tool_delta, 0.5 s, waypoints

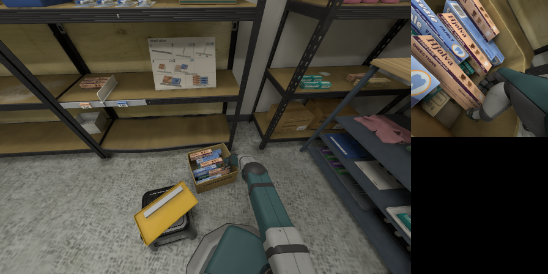R 188 1014 554, 21 96 -19, -30 25 92, 46, tips 15 16 124, 21 77 126, 4 77 125. Base. Head 35 49. Camera 1129, 0 75 66, 100 0 0

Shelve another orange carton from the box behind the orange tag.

R521500496500502500499t500501500i500500500m500500500 B500500500 E500500
